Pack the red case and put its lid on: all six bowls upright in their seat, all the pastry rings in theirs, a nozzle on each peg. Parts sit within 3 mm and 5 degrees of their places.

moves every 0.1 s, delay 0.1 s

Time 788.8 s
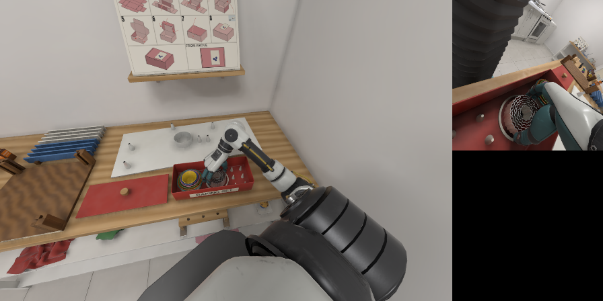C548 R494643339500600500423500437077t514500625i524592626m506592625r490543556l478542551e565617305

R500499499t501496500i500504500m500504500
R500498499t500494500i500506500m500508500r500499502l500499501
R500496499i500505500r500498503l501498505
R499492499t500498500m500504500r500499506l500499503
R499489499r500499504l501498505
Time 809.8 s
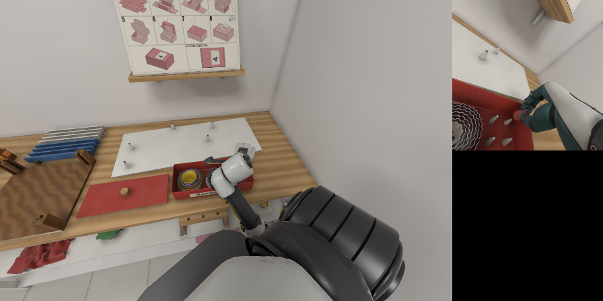C548 R521630353516595526516471594005t515537624i524557625m506557625r490541559l479540553e546635262

hold
R498499499
hold
hold
R499500499
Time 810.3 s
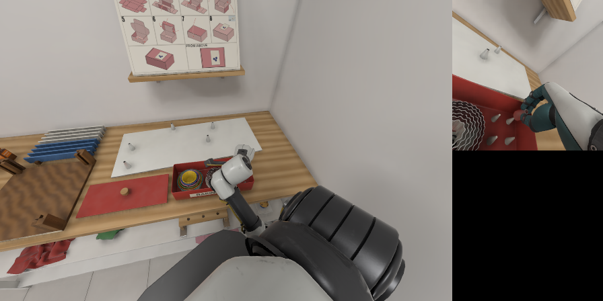C548 R520632353516595526516471594005t515537624i524557625m506557625r490541559l479540553e546635261

R499503497
R499510496
R498518497
R499519499
R499513500
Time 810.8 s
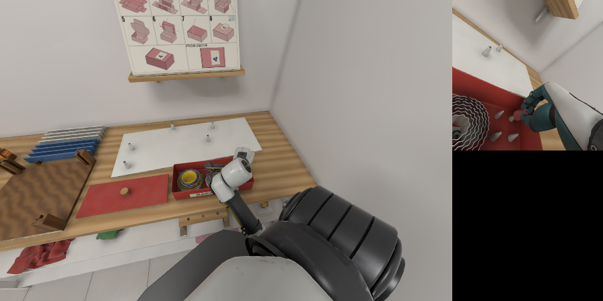C548 R520636352516595526516471594005t515537624i524557625m506557625r490541559l479540553e547635257

R499505500
hold
hold
hold
hold
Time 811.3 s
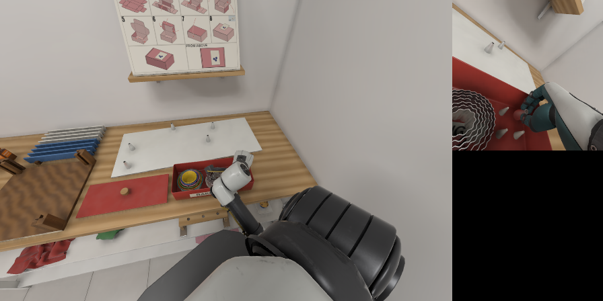C548 R520640352516595526516471594005t515537624i524557625m506557625r490541559l479540553e548634255

R498500500
Rt502507498i499496499m500496498r499501500
hold
hold
Rt501505499i500497499m500497499
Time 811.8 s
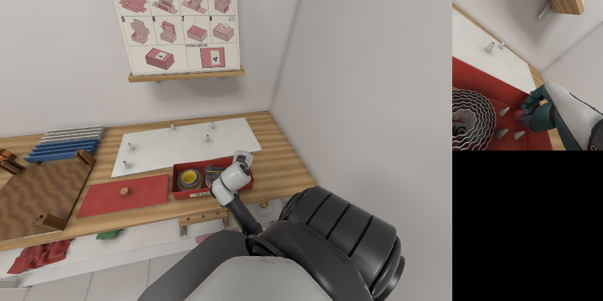C548 R520640352516595526516471594005t516537624i524557626m506557625r490542559l479540553e548635255

R499498500t500501500i500499500m500499500
Rt500499500i500501500m500501500
Rt500497500i500504500m500504500
R499498500t500497500
R499496499
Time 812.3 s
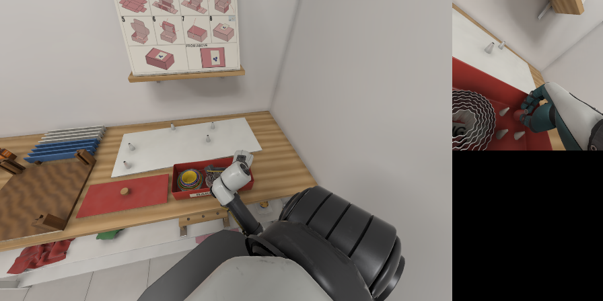C548 R520640352516595526516471594009t516535625i524560626m506560625r490542559l478540553e548635256

R499490499r500499503l500500502
R498484500500499500500r500499505
R496476503500496500500t499499500m500499500
R492472508499492501500r500499503l500500502
R485477518497484501500r500500502
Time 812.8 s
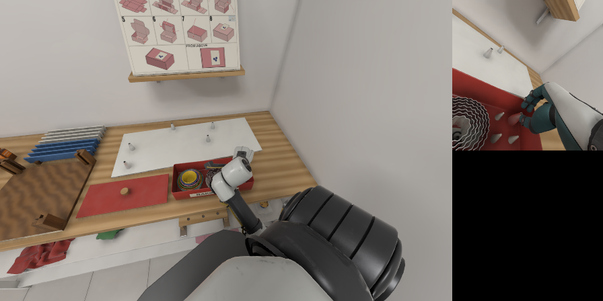C548 R519633353514595527513471595013t515533625i524561626m506561625r490541564l478540555e547635259

R478485528495475501500r500500502
R472492536494467501500l500500502
R469497539493464502500
R466499540492462501500i499499500
R466499540492462500500l501500501
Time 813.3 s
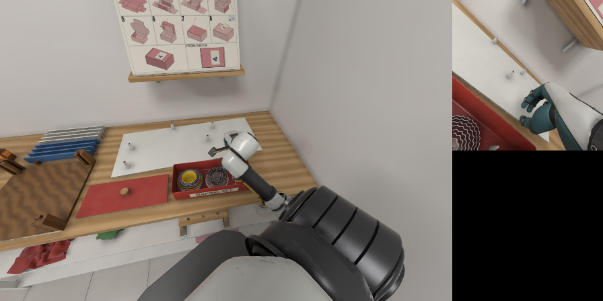C548 R507628369501598521466481592013t515533625i524561626m506560625r490540566l478540558e564626286

R465498541493463499500
R466498541493463499500l501499501
R466499541494464498500
R468501538495465498500
R471502532496469498500
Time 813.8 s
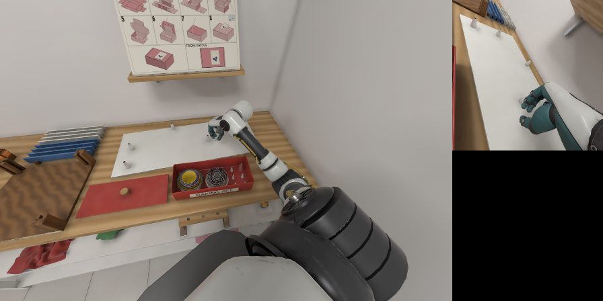C548 R490629388496600506417493555013t515533625i523560626m506560625r490540566l479539559e558615312

R476502526497475498500
R481502520498480498500
R486502514499485498500
R490505510500489498500
R492507507500492498500
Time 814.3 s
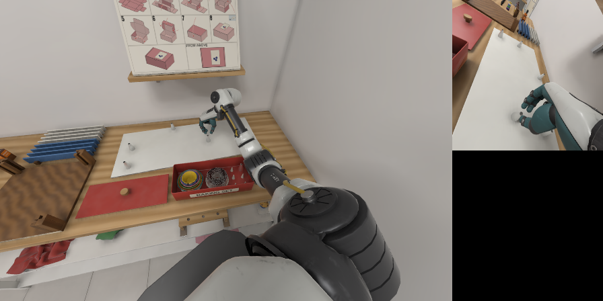C549 R480631400499600500402499520013t515533625i523560626m506560625r490540566l479539559e533605325

R496504503500495499500
R498500500
hold
hold
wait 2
R501498498
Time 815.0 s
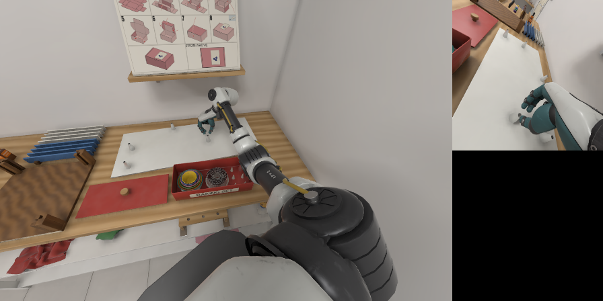C549 R479633401500600500401500514013t515533625i523560626m506560625r490540566l479539559e528602327

hold
hold
hold
R501499498t500495500i500505500m500505500
R501500497
R502501497
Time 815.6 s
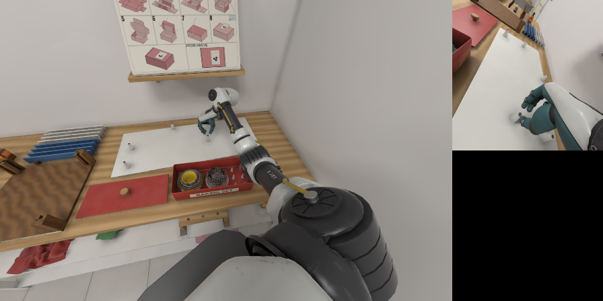C549 R479633401500600500401500515017t515531625i523563626m506563625r490540566l479539559e528602327

R502501498m500502500
R501502498
R500504498
R500509498
R500513498
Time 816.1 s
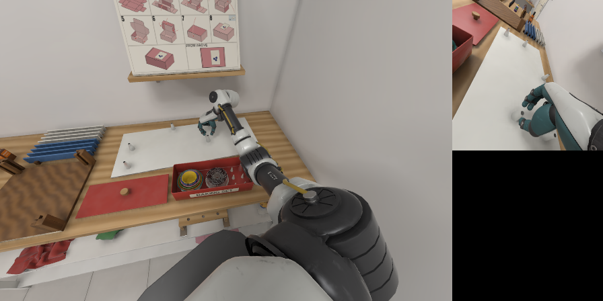C549 R480635401500600500401500515023t515528625i523565626m506566625r490540566l479539559e529603327

R500511498
R500506499
R500501499
hold
hold
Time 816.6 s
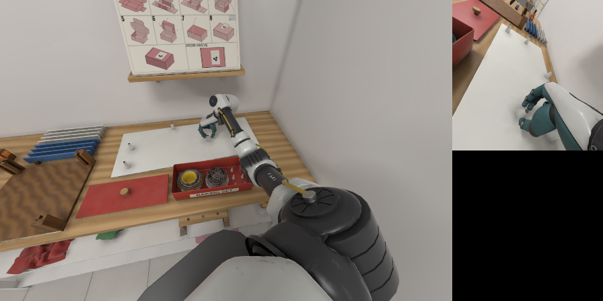C549 R480640401500600500401500515023t515528625i523565626m506566625r490540566l479539559e529604326

R499498499
R499498500
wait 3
Rt500506500i500493500m500495500
hold
Rt500506500i500493500m500495500
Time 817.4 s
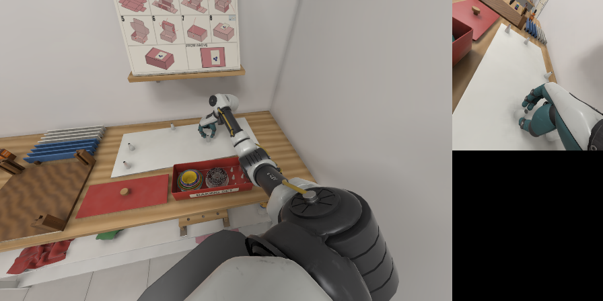C549 R480640401500600500401500515021t515529625i523564626m506565625r490540566l479539559e529604326

R499498499t500506500i500493500m500494500
Rt500505500i500493500m500495500
Rt500501500i500497499m500494500
Rt501503499i500497498m500499499
Rt501508497i499495498m500498498r500500499l500500499
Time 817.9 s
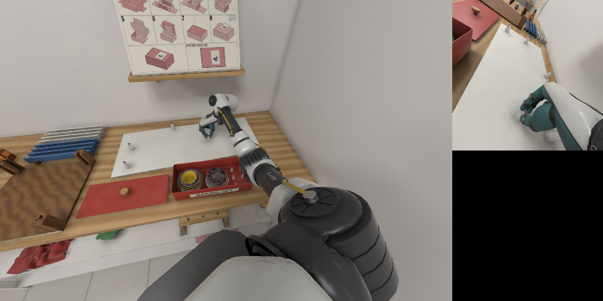C549 R479640401500600500401500515006t514535625i524555627m506557626r490540566l479539559e528604326

R500497498t501510497i499495499r500500497l500500497
R500493498i499494499m500497499
R501487498t501507498r500500497
R500479498r500500497l501501498
R500472498
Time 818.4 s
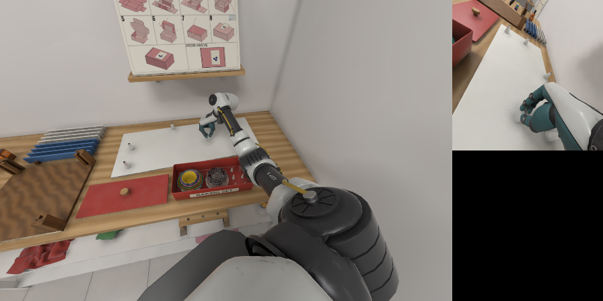C549 R479638401500600500401500515004t514536624i525554626m507557625r490540563l478539557e529604326

R500466497
R501463495r500501498l500501498
R501465493
R501472491
R502483488
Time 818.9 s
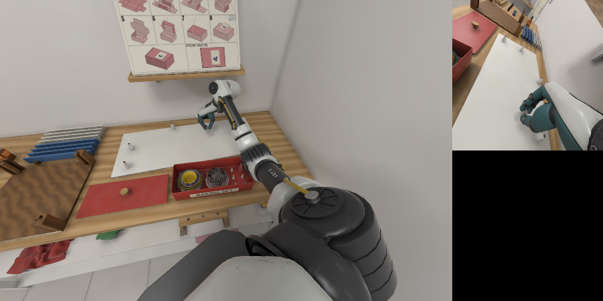C549 R480623400500600500401500515004t514536625i525554626m507557625r490541560l479541554e530601329

R503492485
R503501485
R502504488
hold
R500500497
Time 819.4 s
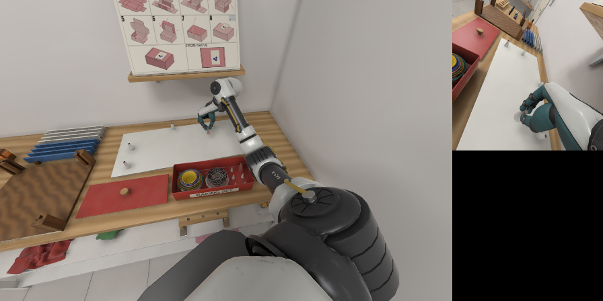C549 R481620394500600500401500515004t514536625i525554626m507557625r490541559l479541553e534603327

hold
Rt502507498r500501499
hold
B500502497
B500508489
R499498498 B499516477
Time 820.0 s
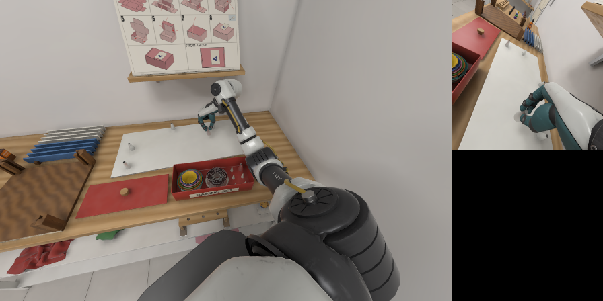C549 R481620394500600500401500515004t515536625i525554626m507557625r490542559l479541553e534604326

B499525465
B500534455
B500541445
B501546437
B501550430
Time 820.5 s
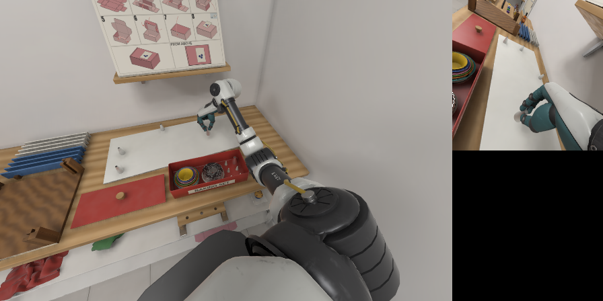C549 R480620393500600500401500515004t515536625i525554626m507557625r490542559l479541553e533604326

B501553426
B501555424
B502555424
B502555425
B501551429
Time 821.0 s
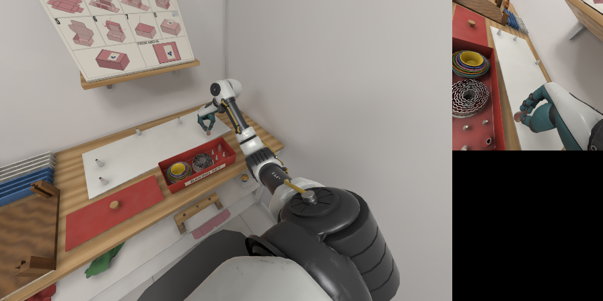C548 R481620394500600500401500515004t515536625i525554626m507557625r490542559l479541553e533604327

B500547434
B500541442
B500536451
B500528461
B500521471
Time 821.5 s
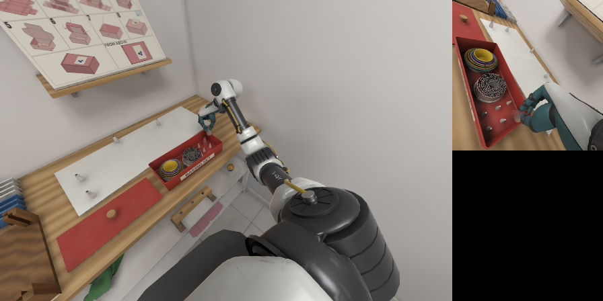C548 R481620395500600500401500515004t515536625i525554626m507557625r490542559l479541553e535604328

B500511484
hold
hold
hold
hold
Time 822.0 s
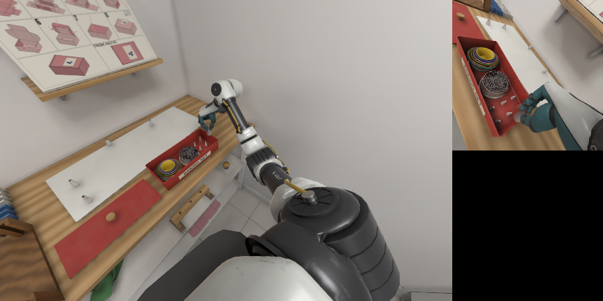C548 R481621394500600500401500515004t515536625i525554626m507557625r490542559l479541553e535604327

hold
hold
hold
hold
hold
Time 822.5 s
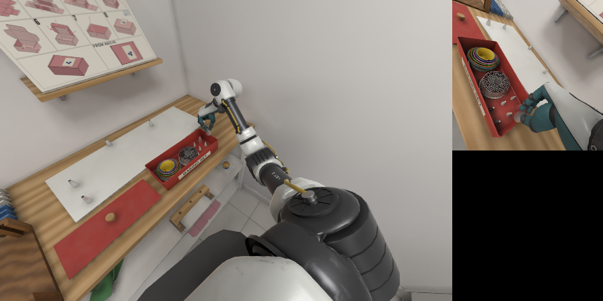C548 R481620394500600500401500515004t515536625i525554626m507557625r490542559l479541553e534604327

hold
hold
R500498494499497498500t503507498
R501499490498494496500
R501503487498492495500
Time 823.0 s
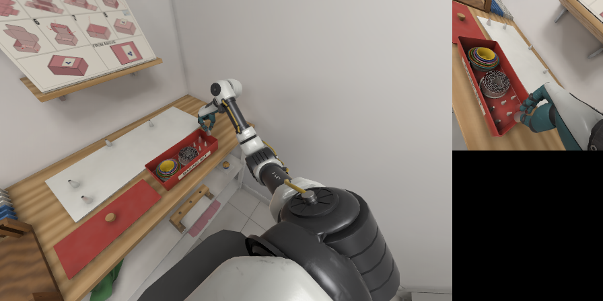C549 R481620393501600499401501513004t515536625i525554626m507557625r490542559l479541553e534604327

R501508486498492494500
R501513487498493494500
R501516490498495496500
R501516493499496497500t500507498i498495498
R501515496
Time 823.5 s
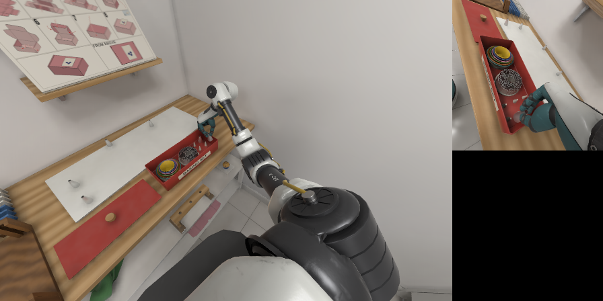C549 R482626388510599496400510501004t517536624i525554626m507557625r490542559l479541553e531605325

R500511497
R500508498
R499504498
hold
hold
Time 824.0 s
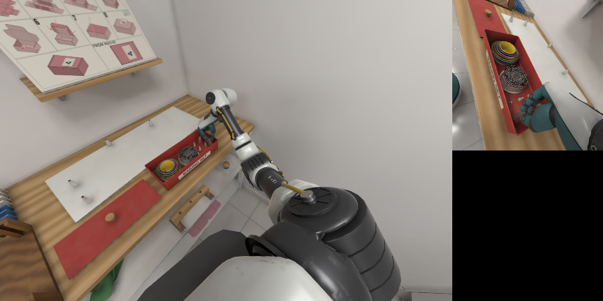C549 R482632387511599496401511499004t516536624i524554626m507557625r490542559l479541553e531607324

hold
R500500500
R499505500
R499513500
R500518499t499507498m500497498
R500515498
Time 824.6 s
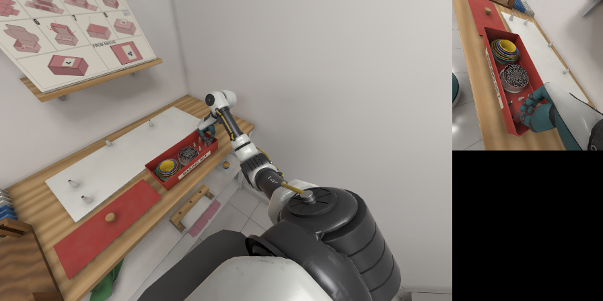C549 R482635387511599496401511499004t516536624i524554626m507557625r490542559l479541553e530608323

R500509498
hold
hold
hold
Rt500503499i500498499m500498499
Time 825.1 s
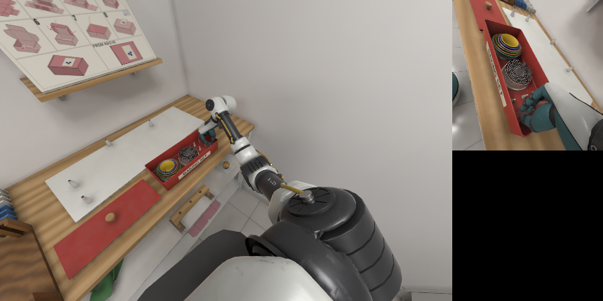C548 R482640387511599496401511499004t514536624i524553626m507557625r490542559l479541553e530609322

Rt501500500i500501500m500499500
R499497499t500498500i500502500m500502500
Rt500497500i500504500m500504500
R500497498
R500496498i500502500m500501500
